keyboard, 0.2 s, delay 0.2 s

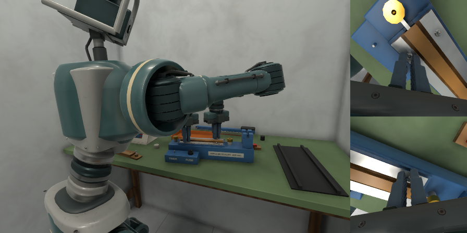R 181 298 809, 0 100 0, 94 0 34, 8. L 36 298 786, -1 100 0, 94 1 34, 8. Base. Camera 391, -1 23 97, 100 6 0

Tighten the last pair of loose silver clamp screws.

R> d3 s1 e25 x3 L> a2 w1 e25 x3
